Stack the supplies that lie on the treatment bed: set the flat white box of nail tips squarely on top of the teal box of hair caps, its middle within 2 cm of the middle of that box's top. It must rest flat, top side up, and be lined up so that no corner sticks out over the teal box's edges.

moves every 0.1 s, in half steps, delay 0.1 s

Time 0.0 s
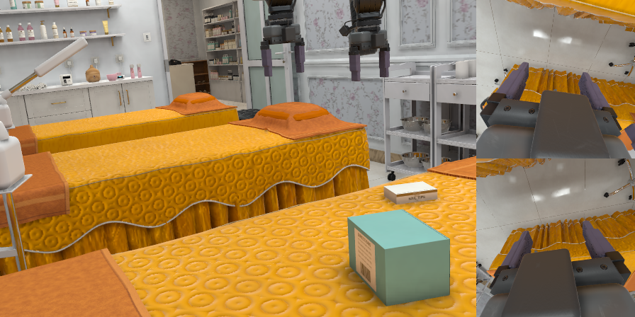C512 R532516599500600500411500455094e464428582 L594526608500600500411500455094e610500692

hold
B499499502
B498495509
B497489518
B495484527
B493479536
B491474544
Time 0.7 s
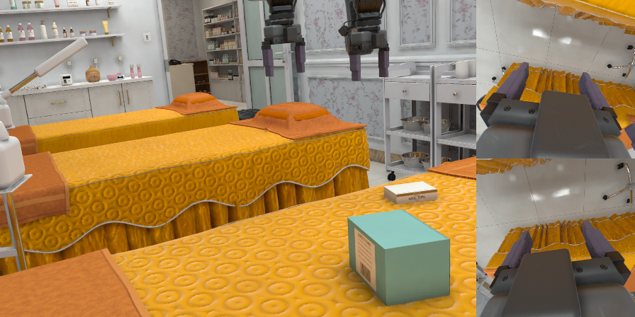C512 R533516597500600500415500448094e467428575 L594526610500600500415500448094e603500696

B490470551
B489466557
B489463563
B488460569
B487457573
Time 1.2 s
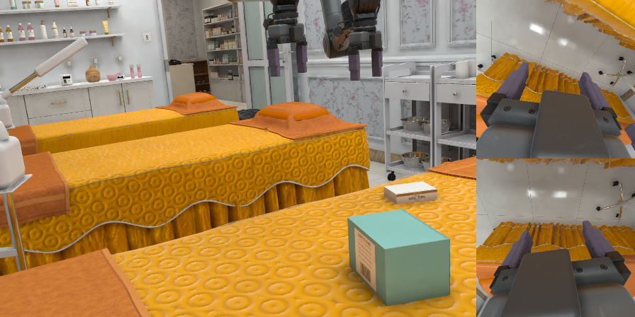C512 R536516591500600500428500430094e477428555 L592526618500600500428500430094e582500703

B487454577
B487453579
B486453580
B486453580
B487453580
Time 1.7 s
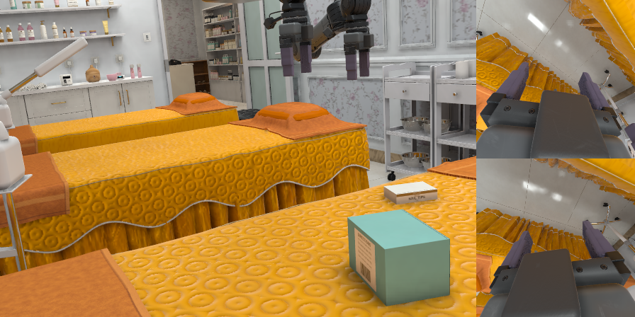C512 R541516585500600500450500413094e496428532 L588526626500600500450500413094e553500706

B487454578
B487455575
B487457572
B488460567
B489464561
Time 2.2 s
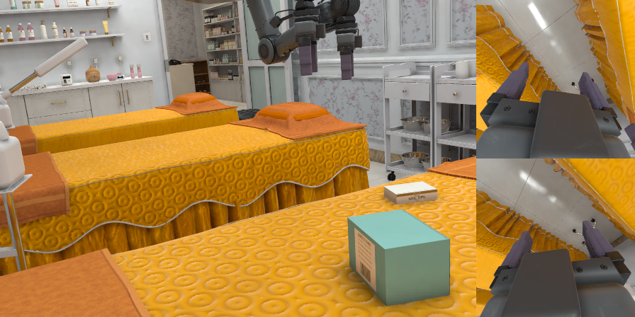C512 R549516580500600500479500402094e520428517 L581526634500600500479500402094e525500699

B490468555
B491472549
B492476541
B494481532
B495486524
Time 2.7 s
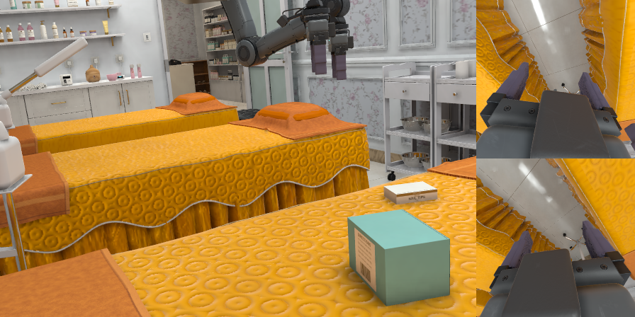C512 R554516579500600500497500400094e537428511 L576526637500600500497500400094e510500692

B497492515
B499497507
hold
hold
hold
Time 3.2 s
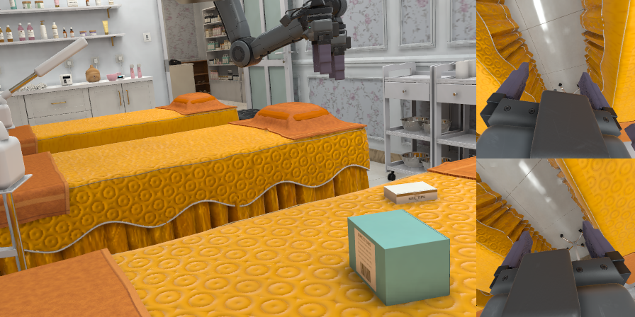C512 R555516579500600500500500400094e540428511 L575526638500600500500500400094e508500691

hold
hold
R510510487500500496500e490492489
R521520470500498491500e479488484
R533532453501498487500e460496472
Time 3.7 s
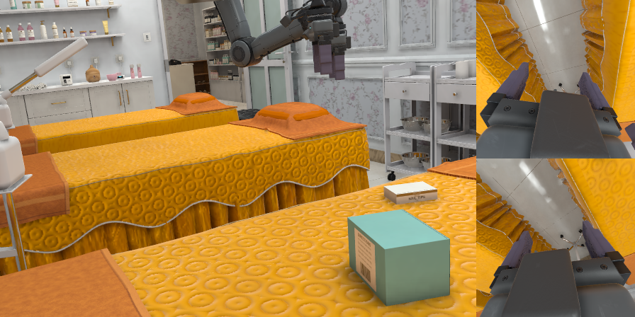C512 R557519576503600500500500400094e537427509 L575526638500600500500500400094e508500691

R541542444503496484500
R545550437502496481500
R548552434500496480500
R549554432501496478500
R548556434501496478500
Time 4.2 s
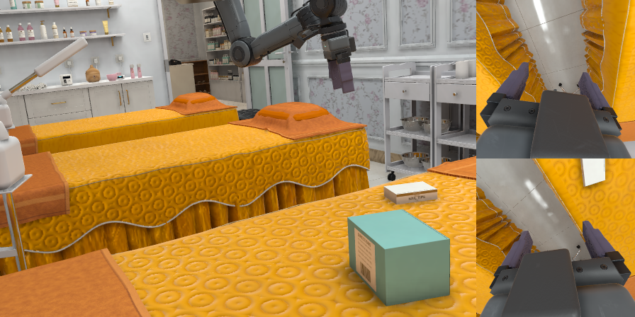C512 R570532559520598502504501400094e522430501 L575526638500600500500500400094e508500691

R547558433501496478500
R547560436501496478500
R547562438501496478500
R545564442501496478500
R541568444501496478500
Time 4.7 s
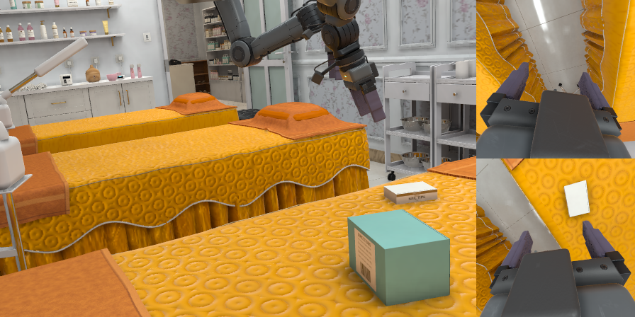C512 R583549542538592504508501400094e515434499 L575526638500600500500500400094e508500691

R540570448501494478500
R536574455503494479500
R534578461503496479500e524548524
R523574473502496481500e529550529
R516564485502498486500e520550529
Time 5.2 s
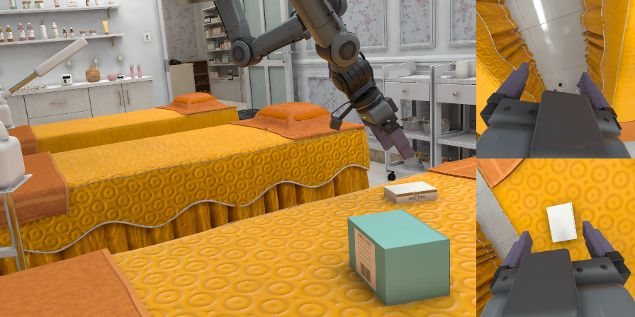C512 R592569529554584507513500401094e520446504 L575526638500600500500500400094e508500691

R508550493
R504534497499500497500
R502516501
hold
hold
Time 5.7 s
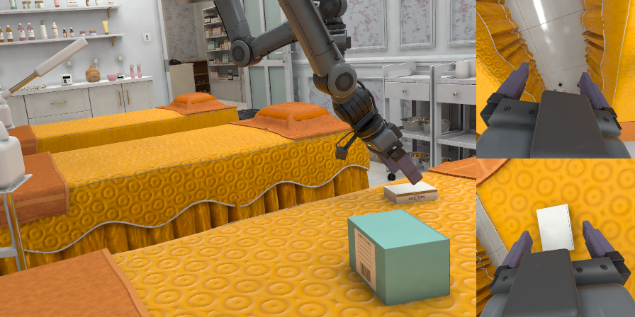C512 R593577528557582507513500401094e522452508 L575526638500600500500500400094e508500691

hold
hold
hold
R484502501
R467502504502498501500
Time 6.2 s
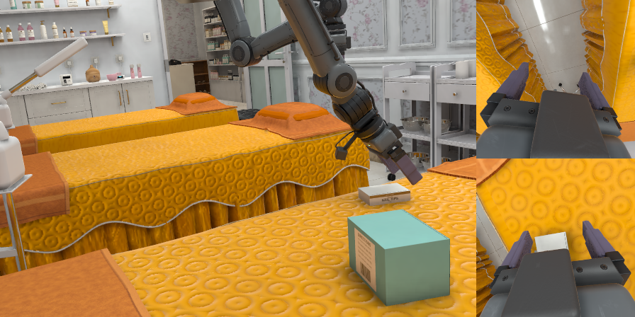C512 R592577528557582507513500401094e521452507 L576526638500600500500500400094e508500691

R451504506
R449504505
R458504505
R471502504501498498500
R486502502
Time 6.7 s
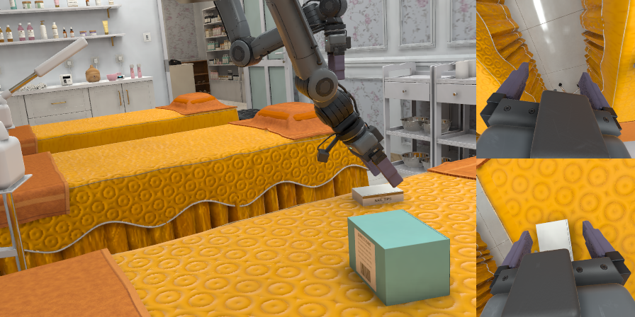C512 R581578530557582508514500401094e516452505 L575526638500600500500500400094e508500691

R496502500500500500500
hold
hold
hold
R486498502
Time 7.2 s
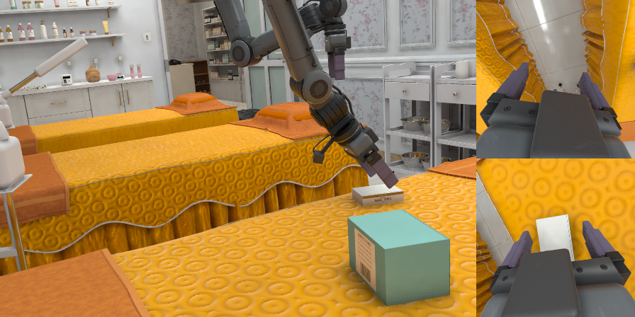C512 R580578530557582508514500401094e516452505 L575526638500600500500500400094e508500691

R473496505500502500500
R470498504
R477498502e495496496
R488498501e501498498
Re503498499
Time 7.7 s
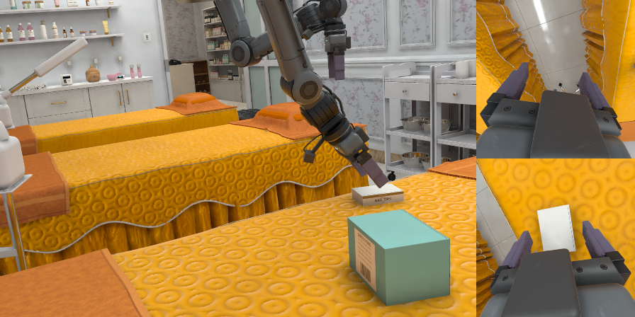C512 R574577531557582508513500401094e514450503 L575526638500600500500500400094e508500691

hold
hold
R506518501
R514534502
R517540506498500499500
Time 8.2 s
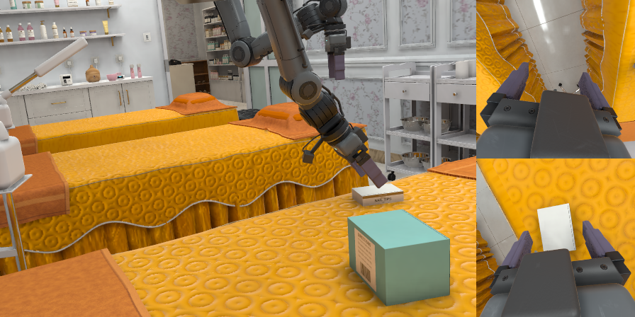C512 R575580530557582508513500401094e516453505 L575526638500600500500500400094e508500691

R514540502497500501469
R508530502
R504518500
R501508498
R500502500
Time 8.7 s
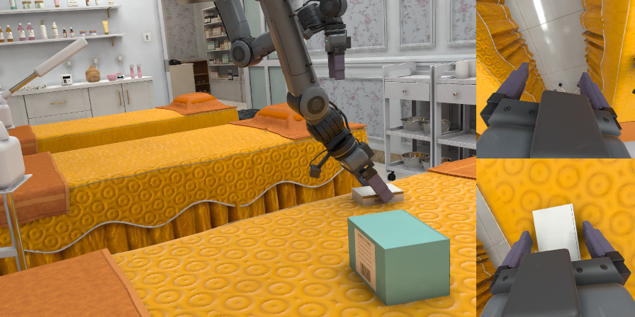C512 R578588531557582507513499401075e518459510 L575526638500600500500500400094e508500691

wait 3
R500500500
hold
hold
R499482497
R498464490500502500500
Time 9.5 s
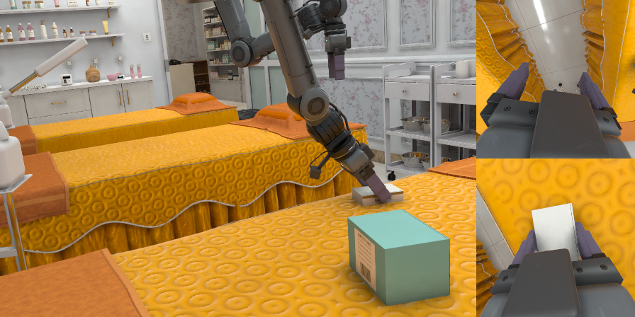C512 R577587531557582507513499401069e518458509 L575526638500600500500500400094e508500691

R496448471500506500500
R492442456500512500500e476448467
R490446445501522498500e474452470
R489458438501532498500
R487464434502536501500
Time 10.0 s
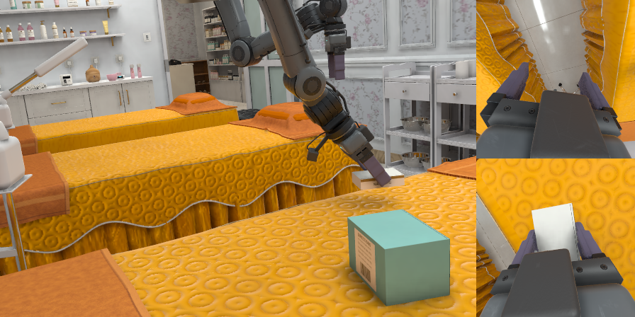C512 R575573519557582497496500400069e511446501 L575526638500600500500500400094e508500691

R486468430500536500500
R486472427500538500500
R483476428500538500500
R484478426500536500500
R485480424500536500500
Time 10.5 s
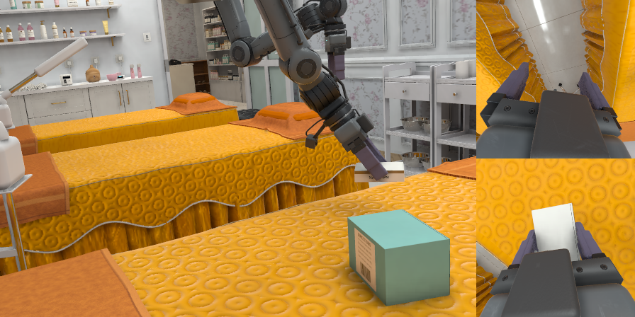C512 R571565499553582478462500408069e504439497 L575526638500600500500500400094e508500691

R485480424500536500500
R484482426500536500500
R484484426500536500500
R482486425500536500500
R482488425499538502500
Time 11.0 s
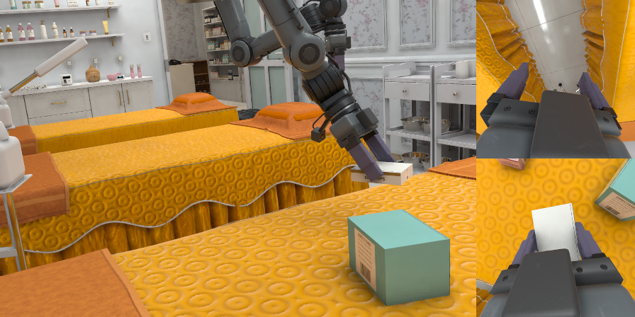C512 R567560478543582462433501426069e501435495 L575526638500600500500500400094e508500691

R482488425499538502500
R482488425500536500500e509494500
R480490424500536500500
R482490425500536500500
R480492429500536500500
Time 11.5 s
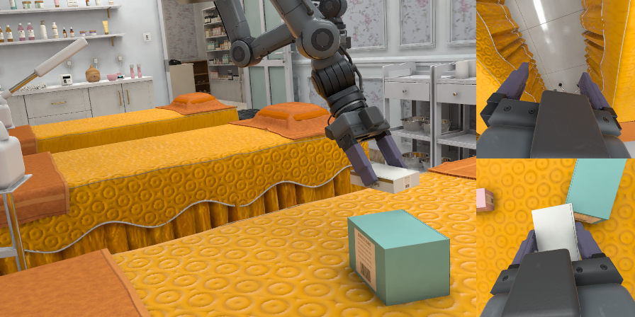C512 R561558457526582450411500454069e503435495 L575526638500600500500500400094e508500691

R480494429500536500500
R480496429500536500500
R482496434500530500500
R485498442499522502500
R490500456499512502500
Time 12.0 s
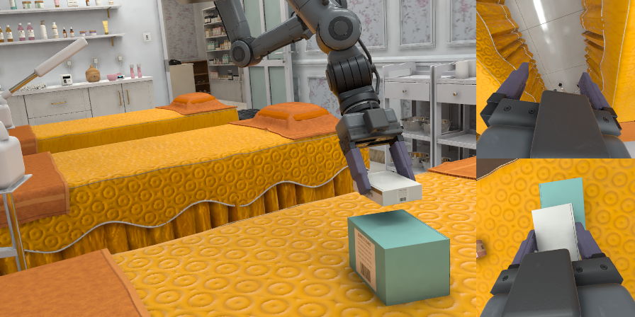C512 R556557439510582444402500482069e507439497 L575526638500600500500500400094e508500691

R495504469
R497502483
hold
R500500500
hold
R500502500
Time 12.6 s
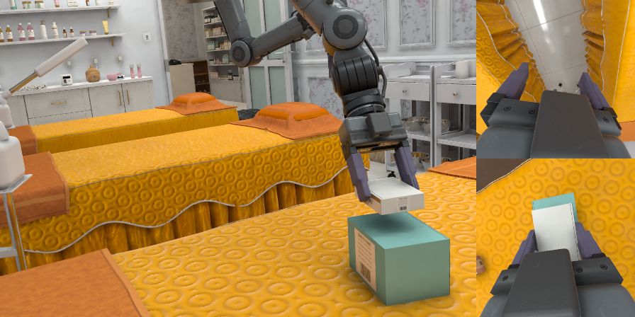C512 R556557435509582444401500484069e508441498 L575526638500600500500500400094e508500691

R503508495
R503518488
R504524482498498499500
R503528479
R502528481
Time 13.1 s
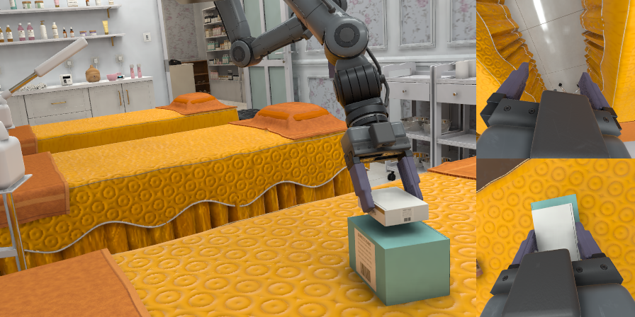C512 R556563430510582444401500483069e512447501 L575526638500600500500500400094e508500691

R501524487
R501514494
R499506497e496514505
hold
hold
